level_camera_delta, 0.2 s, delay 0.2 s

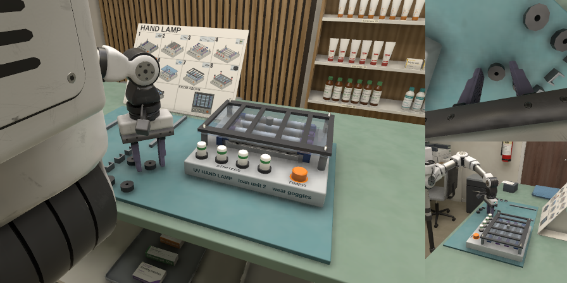R -143 368 567, 0 100 0, -92 0 -39, 44. Base. Camera 394, 0 48 88, 100 -1 0

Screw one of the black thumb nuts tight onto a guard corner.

R500500500500500500494 B500500500
